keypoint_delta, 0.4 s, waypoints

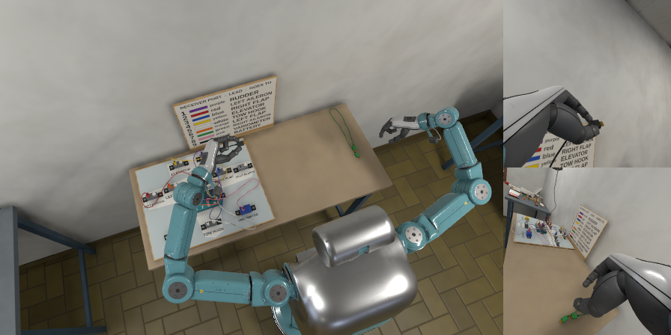R 525 1114 658, -28 95 -14, -85 -18 50, 15, tips 15 26 124, 15 68 126, 7 44 74. L -64 881 499, 77 40 49, 23 54 -81, 3, tips 17 -35 124, 15 -61 125, 7 -45 65. Base. Camera 1356, -2 90 43, 100 2 0

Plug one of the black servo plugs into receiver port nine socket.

R500500500504501498496499502t500499501i500500500m500500500 L433392471482462552479461538t499493498i501506498m500500500
